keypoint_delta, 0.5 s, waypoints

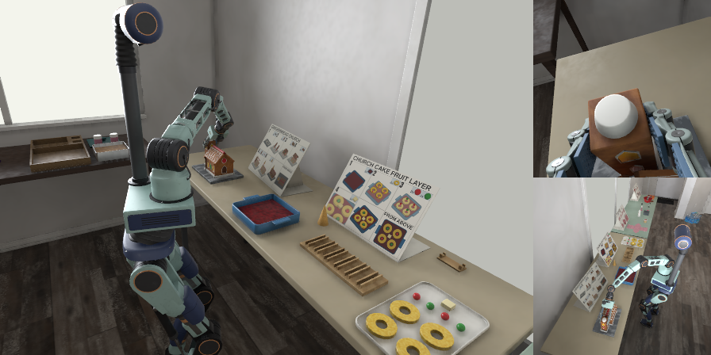R -310 583 1881, -41 67 62, 84 1 54, 49. Base. Camera 731, 1 38 92, 100 -3 0

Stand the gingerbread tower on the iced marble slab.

R500513499505498504495498497 B500500500
